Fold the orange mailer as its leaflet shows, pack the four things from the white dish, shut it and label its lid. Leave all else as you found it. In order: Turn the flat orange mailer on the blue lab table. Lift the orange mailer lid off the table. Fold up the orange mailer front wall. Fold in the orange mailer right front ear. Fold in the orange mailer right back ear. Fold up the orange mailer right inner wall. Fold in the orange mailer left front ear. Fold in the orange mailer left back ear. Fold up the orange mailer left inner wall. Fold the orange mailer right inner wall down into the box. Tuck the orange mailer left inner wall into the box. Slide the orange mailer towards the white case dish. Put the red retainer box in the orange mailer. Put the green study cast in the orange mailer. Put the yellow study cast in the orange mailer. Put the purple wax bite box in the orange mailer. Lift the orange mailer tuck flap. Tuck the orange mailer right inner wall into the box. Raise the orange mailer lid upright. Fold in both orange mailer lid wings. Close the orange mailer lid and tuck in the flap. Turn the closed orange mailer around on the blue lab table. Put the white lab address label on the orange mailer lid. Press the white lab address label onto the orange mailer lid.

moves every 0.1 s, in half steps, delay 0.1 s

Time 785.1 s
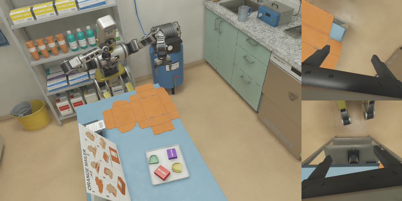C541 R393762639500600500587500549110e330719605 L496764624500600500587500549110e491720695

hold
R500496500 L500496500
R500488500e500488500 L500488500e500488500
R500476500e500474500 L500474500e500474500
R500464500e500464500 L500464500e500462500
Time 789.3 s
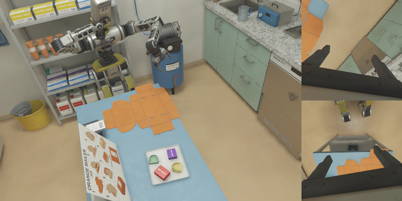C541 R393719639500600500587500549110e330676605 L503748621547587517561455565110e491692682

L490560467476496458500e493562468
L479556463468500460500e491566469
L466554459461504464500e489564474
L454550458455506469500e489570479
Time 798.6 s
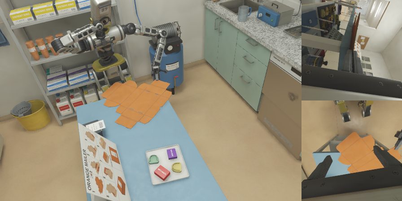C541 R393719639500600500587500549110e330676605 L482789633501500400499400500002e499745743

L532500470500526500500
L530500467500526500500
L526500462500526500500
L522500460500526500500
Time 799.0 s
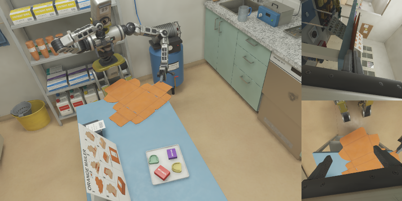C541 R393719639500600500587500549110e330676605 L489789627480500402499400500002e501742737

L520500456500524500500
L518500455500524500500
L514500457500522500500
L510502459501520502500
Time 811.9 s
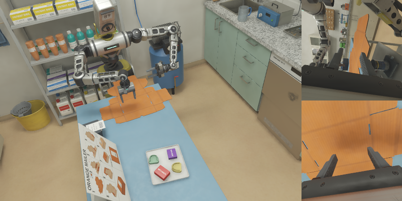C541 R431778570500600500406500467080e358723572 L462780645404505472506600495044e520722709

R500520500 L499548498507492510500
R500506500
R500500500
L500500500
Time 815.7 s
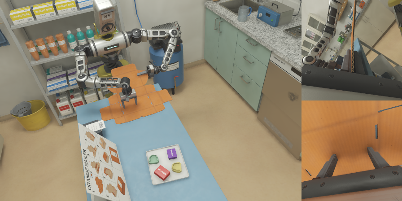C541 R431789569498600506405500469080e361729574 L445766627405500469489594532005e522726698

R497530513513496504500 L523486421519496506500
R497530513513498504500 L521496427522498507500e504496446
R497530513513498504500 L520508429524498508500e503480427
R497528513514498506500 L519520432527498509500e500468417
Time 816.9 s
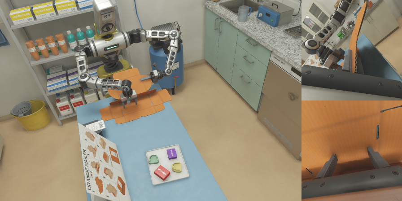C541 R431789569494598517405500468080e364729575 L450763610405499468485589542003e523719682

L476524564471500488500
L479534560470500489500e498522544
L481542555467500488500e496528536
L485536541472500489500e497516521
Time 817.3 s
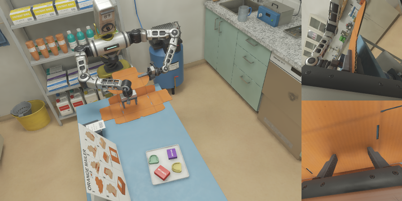C541 R431789569494598517405500467080e364729575 L445768624405500468493598520002e523723692

L492518520
L498504505495500498500
hold
hold
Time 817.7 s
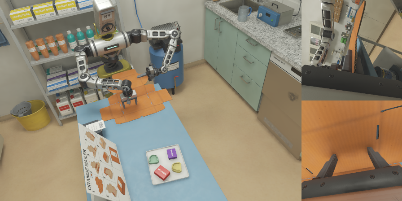C541 R431789569494598518406500467080e364729575 L444772628406500467496599511002e523724693

R495512494487500496500 L499504503493500499500
R493496477470500490500 L498510505489500496500
R501488448473500491500 L498508505
R513486433486500494500 L500506504495500498500
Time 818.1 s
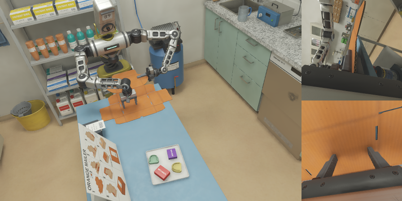C541 R431789566498600504406500467080e360728573 L443773629405500467498600507002e522725693

R522496428494500496500
R524508432
R518522451
R510532470 L501494497
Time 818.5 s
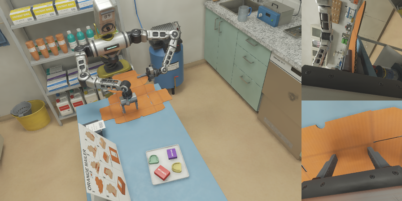C541 R435788552500600500406500467080e366727575 L443774629405500467498600505002e522725693

R504524487 L503456485506500504500
L510416470514500506500
L514400457516500505500
L518400448514500506500
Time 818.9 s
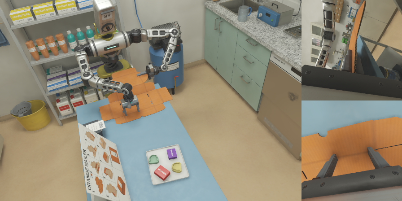C541 R436789549500600501406500467080e370728576 L445762625406500467496599513002e523720697

L521404440514500506500
L522412437513500507500
L514444457507500505500
L503484487499500503500
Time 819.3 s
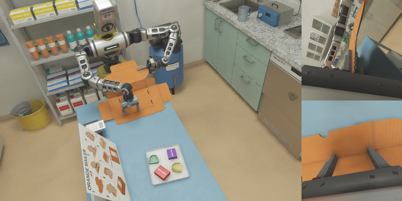C541 R436789548501600500406501467080e370727576 L449743613406501467492596525003e523716694

L491530522490500498500
L484564548484500495500
L482582554482500496500
L484588548484502495500
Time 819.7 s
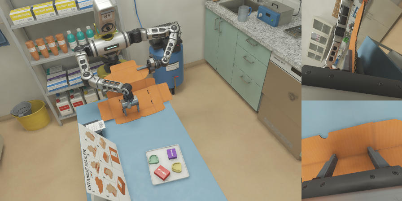C541 R436789548501600500406501467080e370728576 L447749618406500467493598520003e523718697

L486592543484502495500
L487588536486502494500e501522479
L493558522491502496500
L498522505
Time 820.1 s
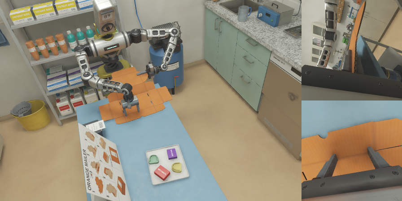C541 R436790548500600500406500467080e370728576 L444769628406499467497600508002e522723695

hold
hold
L499500498500500500532
hold
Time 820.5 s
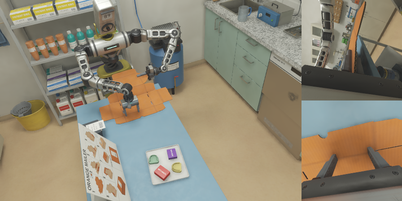C541 R436790549500600500406500467080e370728576 L443770629406500467497600507002e522724694

L501502497
hold
L509502500
L545502513
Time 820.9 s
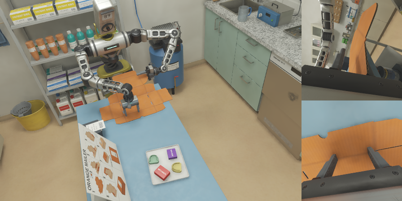C541 R436790549500600500406500467080e370728576 L444770629406500467497600507034e522724695

L586504528
L600502534
L588498532498504496500
L551488517492514484500
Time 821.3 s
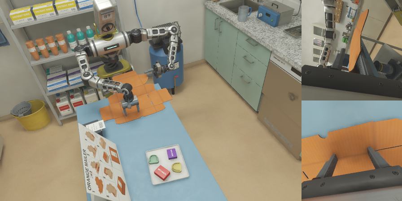C541 R436790549500600500406500467080e370728576 L463770636405501468499600506034e521720705

R496520502 L514478502486526471500
R496512505 L487472480480536461500
R493504508 L478472457476540456500
R491492513 L475474438474542453500
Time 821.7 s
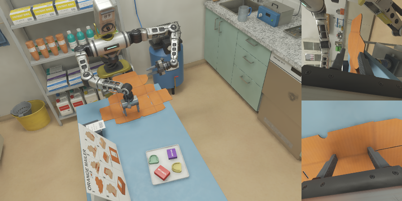C541 R436790549500600499406500467080e369728576 L463766634403520486521598493034e521719705

R491482518e485486492 L478476430476542452500
R494480523500500500500 L489484425476540454500
R494484528496500500500 L500494421476538456500
R493492535495500498500 L514504417476538458500
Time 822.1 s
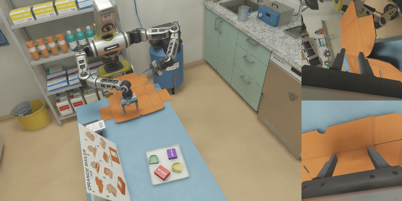C541 R435786553500600499406500467080e366726574 L460761618415552508546581465034e523714685

R491498540492500497500 L525510413479536459500e472464388
R490504543492500497500 L529514411479534459500e464466395
R490504543492500497500 L532516412477534460500e458470405
R490502543492500497500 L533516411478534462500
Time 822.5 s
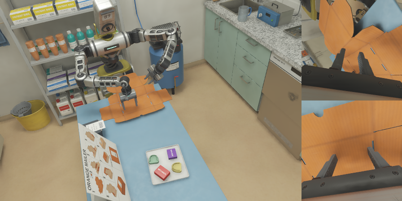C541 R433786563503600492406500467080e359726573 L466764597442579518555554436034e515705656

R491504540492500497500 L533516409480534461500
R494506532494500496500 L518520408478532462500
R494512523495500498500 L503530404479530463500
R497518513495500498500 L489540403483528466500
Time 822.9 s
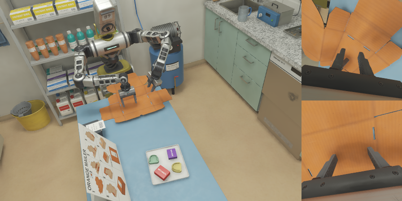C541 R431787570505599486406500467080e356727573 L470768577471594515548528417034e502703637

R500522504 L477546402484528468500
R500522500497500499500 L472550400482528469500
R500522500497500499500 L473546406484524472500
R500524500 L485532440489514483500
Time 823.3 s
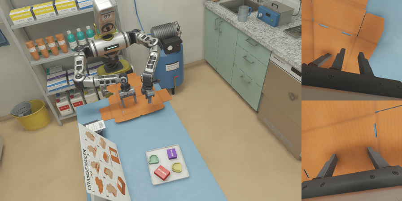C541 R431789570506598483406500467080e356728573 L464777556495600507535508407034e481708621

L497516477
hold
L502506499500500500500
L502506499500500500540
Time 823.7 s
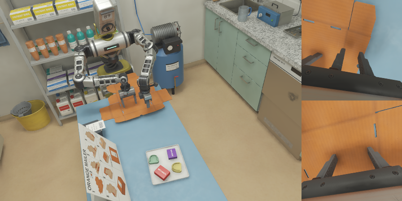C541 R431789570506598483406500467080e356728573 L463778553498600505533505406034e478709620

L501510497500500500540
L501514497500502500540
L499518498501502502525
L500520500
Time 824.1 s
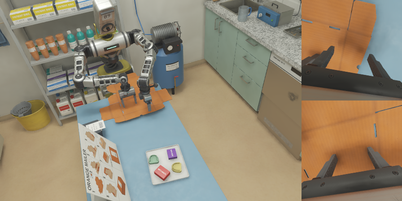C541 R431789570506598483406500467080e356728573 L463780553498600505532505405099e478710620

L500524500500500500500
L502530499
L500538500
L499540503
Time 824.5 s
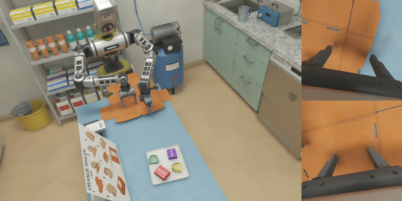C541 R431789570506598483406500467080e356728573 L463787554498600505532505405100e478714619

L496524511
L494502519
L495480521
L491470527
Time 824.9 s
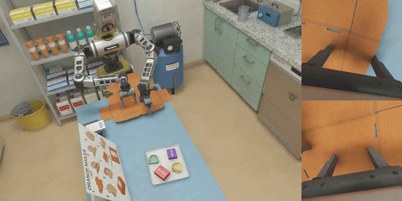C541 R431789570506598484406500467080e356728573 L462787556499600503532504405102e481712621

L489466530
L489468535
L491474545505502502500
L497480555
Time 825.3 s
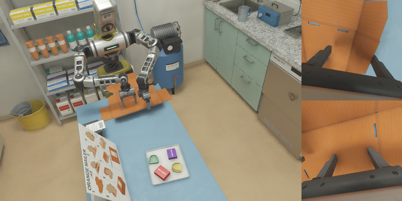C541 R431789571506599484406500466080e356728573 L461779562499600503532503405101e487705625

L500490563
R498524496 L502494562
L501504560
L499514559
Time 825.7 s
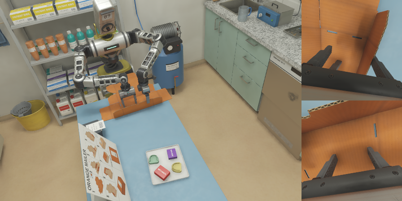C541 R431789571506598484406500466080e356728573 L461777573498600504531504405101e494701630

L492528556
L490536547
L495528530
L501512511
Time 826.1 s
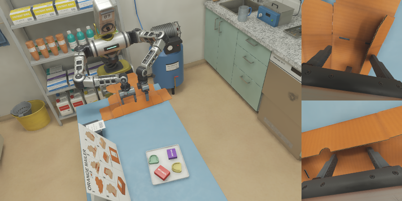C541 R431789571506598484406500466080e356728573 L459781583498600502531503405102e499699635

L509488478
L517460444
L515438427
L509434433
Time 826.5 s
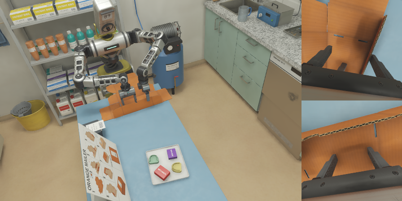C541 R431789571506598484406500466080e356728573 L461776576498600504532505405100e497699633

L503456458
L503484483
hold
hold
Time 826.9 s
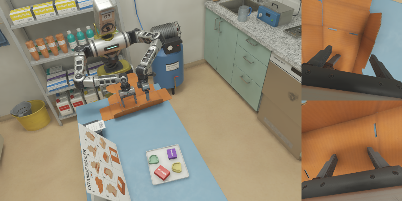C541 R431789571506598484406500466080e356728573 L461768569498600505532506405100e492698630

hold
hold
L501504497
hold
L501504497
L501504497
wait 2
L529502478496498506460
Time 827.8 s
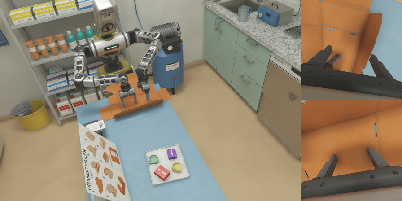C541 R431789571506598484406500466080e356728573 L461768568498600505532505405100e492698630

L557502462492498511460
L569502456490498512460
L569504458490498512460
L576512468489498519460
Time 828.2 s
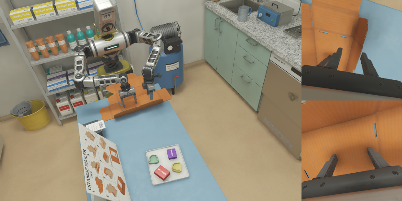C541 R431789571506598484406500466080e356728573 L473768561491600499533502405035e495703631

L581522479488498524479
L568544492490498525500
L546564502491500522500
L513566512
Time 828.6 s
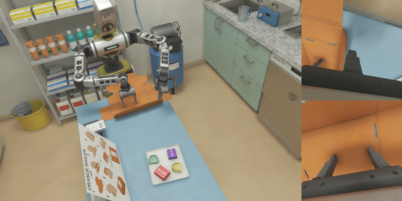C541 R431789571506598484406500466080e356728573 L487775558474596492534501406000e500713634

L488552520497498504500
L472526534
L471504548
L461500556
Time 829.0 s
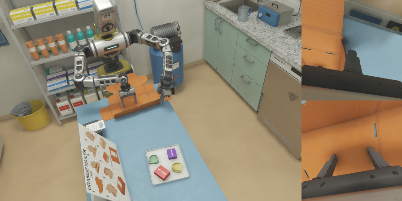C541 R431789571506598484406500466080e356728573 L485782564471595489534499406000e507713641

L449502550
L433506536
L430506517
L430508495503502501500
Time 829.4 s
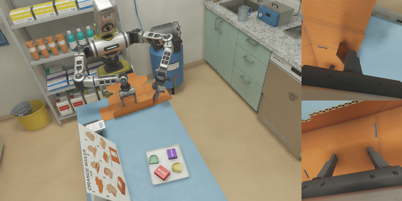C541 R431789571506598484406500466080e356728573 L476782573471595489534499406000e510711646

L435512477
L446520460
L459524451
L477516464
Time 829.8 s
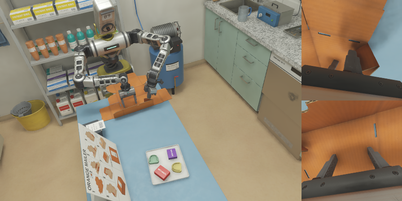C541 R431789571506598484406500466080e356728573 L461785568471595490534500406000e502713636

L497504490
L529488526e525482528
L554478553
L575478554
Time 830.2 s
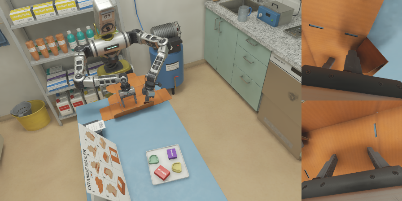C541 R431789571506598484406500466080e356728573 L463784570471595490534500406000e506710641

L583488548500502500500
L574500561495514498500
L556510584489528496500
L536518601485534497500
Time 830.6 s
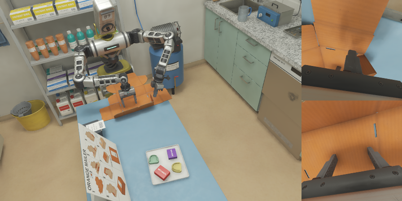C541 R431789571506598484406500466080e356728573 L479782583471595488527497404000e517710658

L518518601483532497500
L505512563488520499500
L501506520496508500500
hold
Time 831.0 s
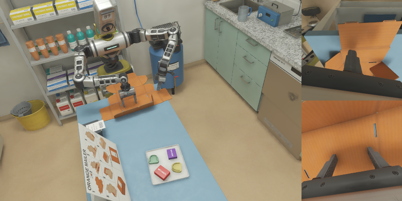C541 R431789571506598484406500466080e356728573 L482784600470594484508486401000e522711674

hold
L494510541491510500500
L485516581481520498500
L472514591479516499500
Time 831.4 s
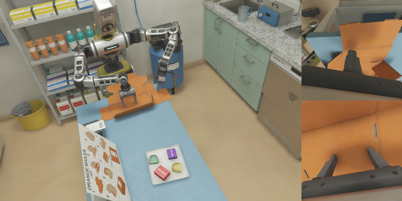C541 R431789571506599484406500466080e356728573 L481786606469593481503481402000e523713684

L460510572482510500500
L452508542489504501500e498504541
L449504515494502501500e501498497
L458494488e500492469
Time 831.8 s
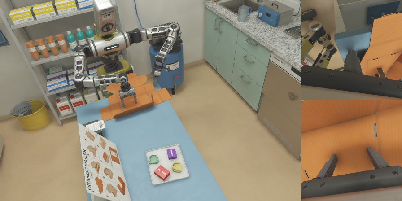C541 R431789571506598484406500466080e356728573 L472787619468591472497470405000e523715694

L471486470503500501500
L493480454509500500500
L506482445518498500500
L509484437525496501500
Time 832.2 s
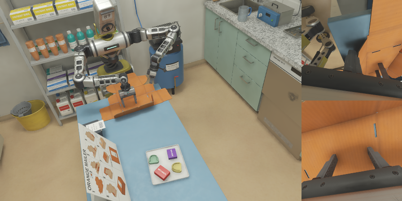C541 R431789571506598484406500466080e356728573 L468784613468592476496473404000e523712681

L500484435530494501500
L480488438530488501500
L460492444530484501500
L445502454521482501500
